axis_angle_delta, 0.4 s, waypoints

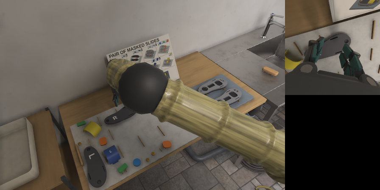R 827 -445 91, -1 0 -100, -93 -37 1, 58. Base. Camera 392 133 853, 33 -62 -71, -91 -41 -7

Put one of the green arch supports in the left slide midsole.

position: 11.1 9.3 -0.3; rotation: 0.02 -0.03 1.00 18.0
